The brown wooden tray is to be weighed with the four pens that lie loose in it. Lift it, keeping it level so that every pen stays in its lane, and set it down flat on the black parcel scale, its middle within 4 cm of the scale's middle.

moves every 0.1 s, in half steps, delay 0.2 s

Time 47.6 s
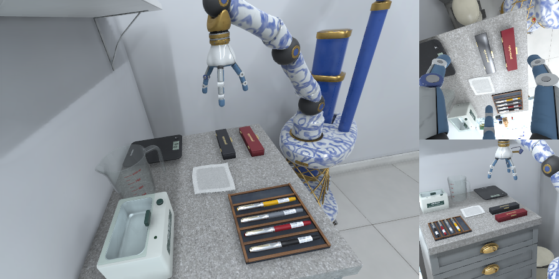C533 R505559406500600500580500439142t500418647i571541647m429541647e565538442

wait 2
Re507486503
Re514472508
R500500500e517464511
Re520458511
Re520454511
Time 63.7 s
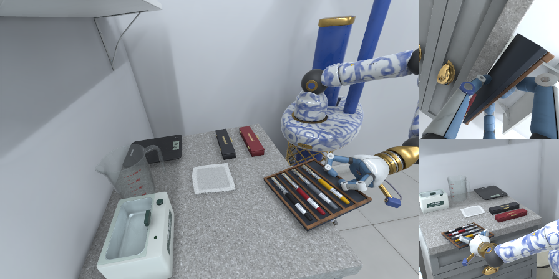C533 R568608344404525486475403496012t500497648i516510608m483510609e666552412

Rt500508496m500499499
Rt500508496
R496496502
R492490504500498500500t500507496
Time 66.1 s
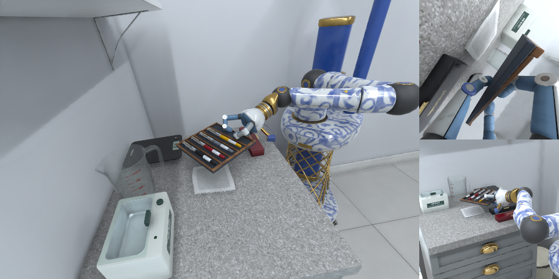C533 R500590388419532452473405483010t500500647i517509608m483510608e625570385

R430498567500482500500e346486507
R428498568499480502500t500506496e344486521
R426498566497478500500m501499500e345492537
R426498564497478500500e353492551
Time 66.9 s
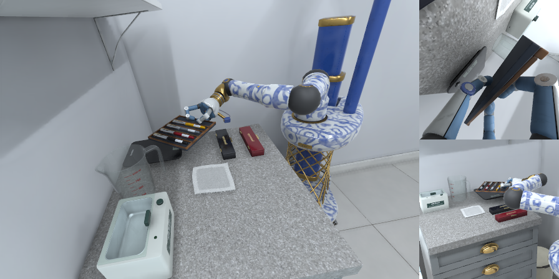C533 R468590416438532429479405476009t500500647i516509608m484509608e560567400

R417500549499476502500e406506601
R415504545499478502500e415508609
R416512540499478502500e427518613
R423522535499480502500i500501500e437524616
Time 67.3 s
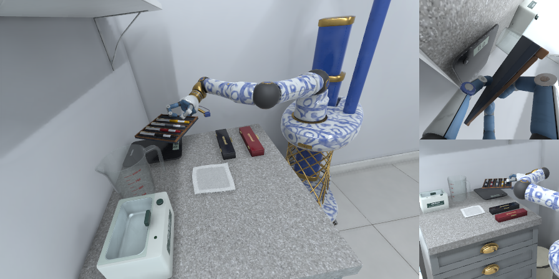C533 R449591426452533418484406472009t500500647i516509608m484509608e538569423

R436530528499484502500e453528606
R447532521499488502500
R457530515499492502500i501499500
R470526509499494502500
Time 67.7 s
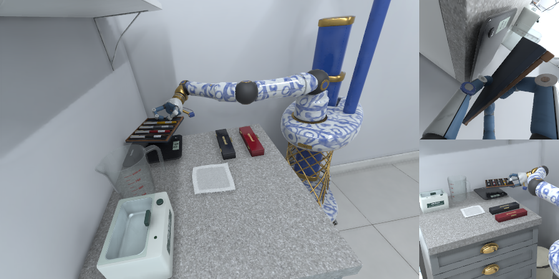C533 R435597433465533412488405470010t500500647i516511608m484509608e527575448

R482518503499496502500
R489512501
Ri500499500m499500500
hold
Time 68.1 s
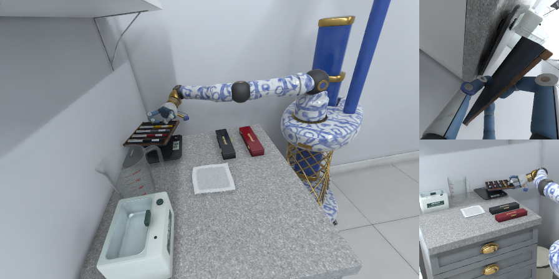C533 R430602435468532411490405469010t500500647i517510608m484509608e525578460

hold
R498498499498500499500
hold
R498502499
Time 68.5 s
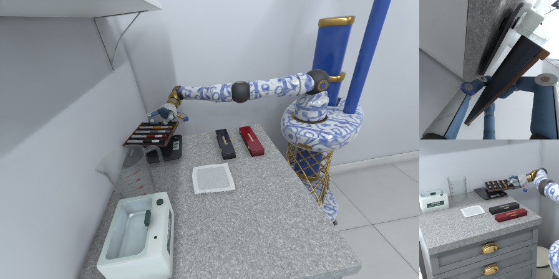C533 R430602435468532411489405470010t500500647i517510608m483510608e525578460

R495506493
R492512491
R490516490i500499500
R491516492500500500500
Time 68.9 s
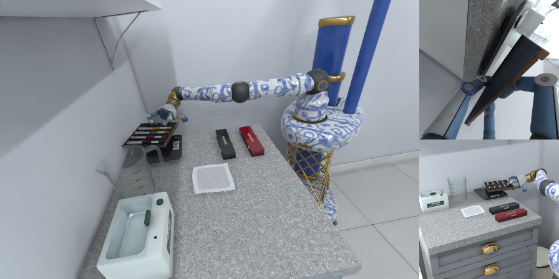C533 R429604433469532411489405470010t500500646i517510608m483510608e525579462

R495514496
R498512499503500500500t500506497
R500508500507502498500m501498500
R500504500508502496500
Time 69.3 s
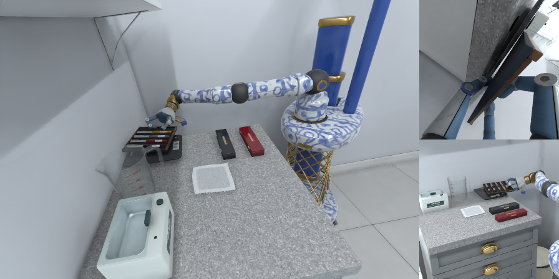C533 R428608432469533411489406469010t500501646i517509608m483510608e525581465

R501502498511500496500
R500500500514500496500i500501500
R500500500514500496500t500504498
R498500499515500494500
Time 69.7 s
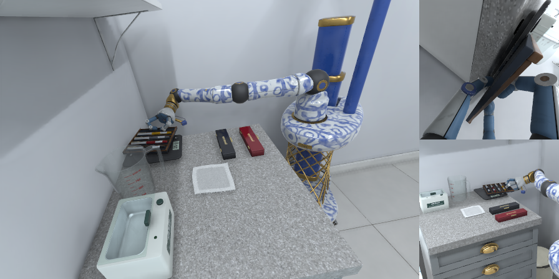C533 R428609432470542414486409461010t500502646i516509608m483509608e525580463

R500500497515500494500t500502499
R501498498514500496500m500501500
R500498500511500496500t500500499
R499500502507500498500t500499500
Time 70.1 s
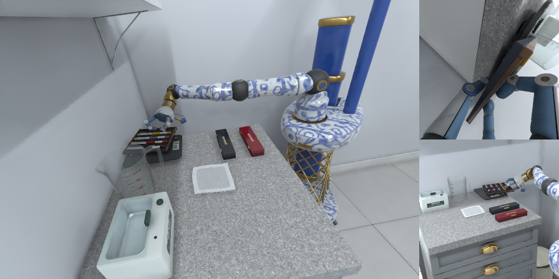C533 R428609432472552419482415451011t500503645i516510608m484509608e525578464

hold
Rt500499501
Rt500498501
Rt500498501
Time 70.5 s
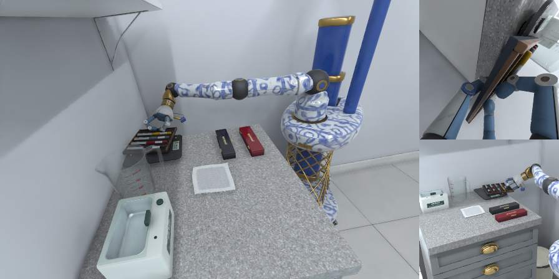C533 R427609432472555421482416448011t500502645i516510608m484509608e525577466

R502498501507500498500
R503498505514502496500
R506498512518504494500
R507498516519506492500
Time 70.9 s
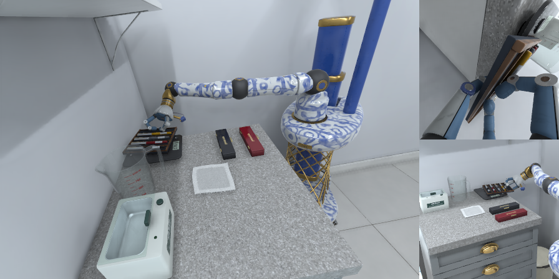C533 R428609433473559424480419444009t500500646i516510608m484509608e525576465

R506498521518506494500
R506498521516506493500
R502500530512508494500
R497500536507510498500
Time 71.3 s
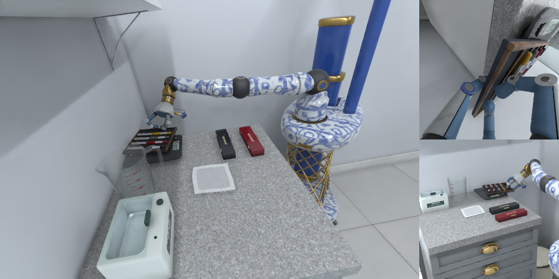C533 R429609437473570434473429435009t500500646i516510608m484509608e525573461

R494500539504510498500
R494498539501512498500
R492496535501516498500
R488496524503518500500
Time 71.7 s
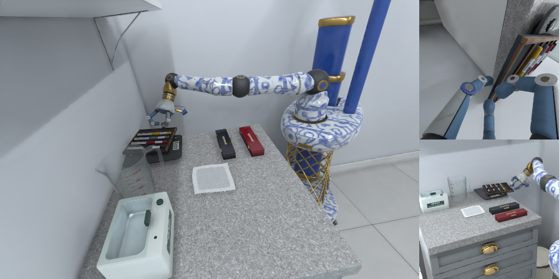C533 R428609446469573439467431436009t500500646i516510608m484509608e525573461

R482492509503524500500
R480486499500532500500
R478484495500534500500e510504449
R478486492500534500500
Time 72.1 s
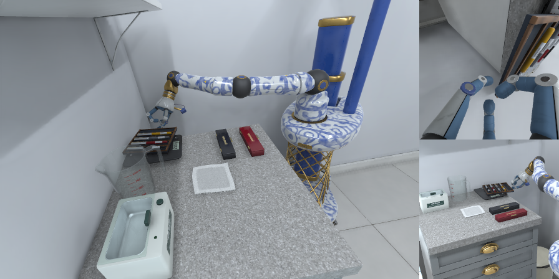C533 R424607449458573446455432442009t500500646i516510608m484509608e526572455

R480488489500526500500
R486490486500518500500
R493496484
R495500481502504501500
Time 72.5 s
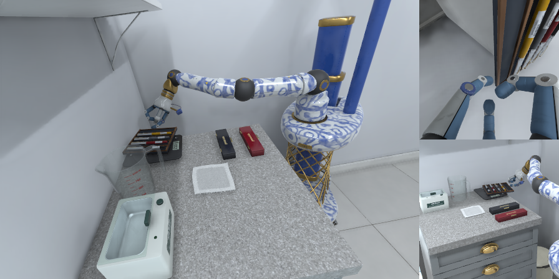C533 R420605447448573456444432453009t500500646i516510608m484509608e527572448

R494500479
R493500477500500500500
R493498477
R493498477
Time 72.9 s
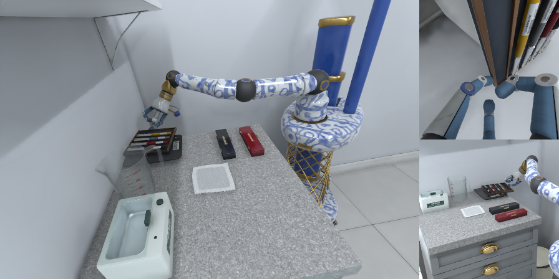C533 R418605443447573457443432453009t500500646i516510608m484509608e528572446

R493500477
R493500477
R495500478
R497500482
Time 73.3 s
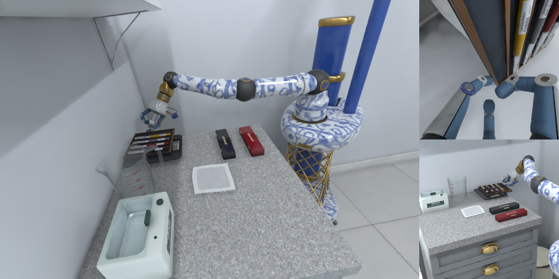C533 R417604438448573457443432453009t500500646i516510608m484509608e528572447

Rt500500501
hold
hold
R503500505
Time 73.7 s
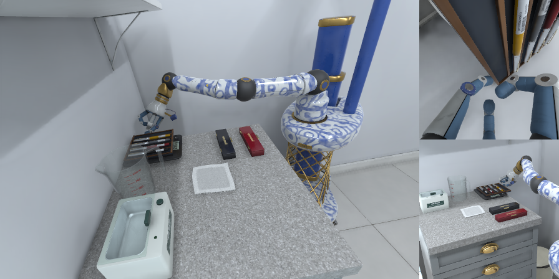C533 R416604435447573457443432453009t500500647i516510608m484509608e528571446

R510500513
R523500516t500500499
R535500510e513510452
R537500504e515512453
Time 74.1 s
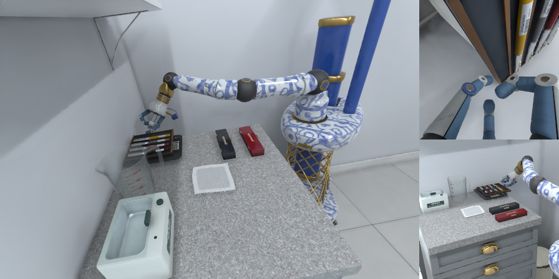C533 R419605438447573457444432454009t500500647i516510608m484509608e529572442

R531500499
R518500487
R508500478
R502500476
